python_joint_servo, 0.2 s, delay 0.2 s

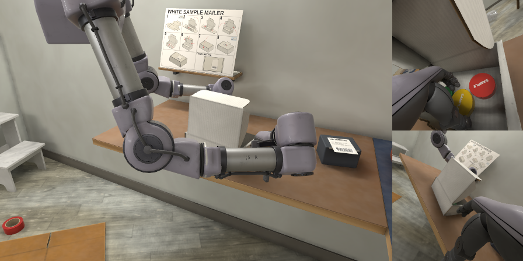R joints 12 20 75 -112 89 89, 447 -193 941, 2 21 -98, 9 97 21, 96, tips 15 -12 123, 26 106 124, 5 106 125, -11 40 66, -27 38 60. L joints 11 6 71 -138 90 77, 414 122 849, 0 0 -100, 14 99 0, 70, tips 15 -5 125, 24 -89 125, 5 -90 125, -11 -40 66, -27 -38 59. Torso joints 587. Base. Camera 142 -815 1350, 16 89 -42, 98 -17 2
right.servo_j([0.214, 0.347, 1.315, -1.949, 1.548, 1.551])
right.gripper.move(0.096)
right.move_thumb(0.015, -0.012, 0.123)
right.move_index(0.026, 0.106, 0.124)
right.move_middle(0.005, 0.106, 0.125)
right.move_ring(-0.011, 0.040, 0.066)
right.move_little(-0.027, 0.038, 0.060)
left.servo_j([0.191, 0.108, 1.242, -2.402, 1.563, 1.348])
left.gripper.move(0.070)
left.move_thumb(0.015, -0.005, 0.125)
left.move_index(0.024, -0.089, 0.125)
left.move_middle(0.005, -0.090, 0.125)
left.move_ring(-0.011, -0.040, 0.066)
left.move_little(-0.027, -0.038, 0.059)
torso.move(0.587)
base.move(0.000, 0.000, 0.000)

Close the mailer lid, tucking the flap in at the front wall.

right.move_index(0.026, 0.105, 0.124)
left.servo_j([0.196, 0.124, 1.458, -2.375, 1.727, 1.497])
left.gripper.move(0.073)
left.move_thumb(0.015, -0.002, 0.124)
left.move_index(0.025, -0.091, 0.125)
left.move_middle(0.005, -0.091, 0.125)
left.move_little(-0.027, -0.038, 0.060)
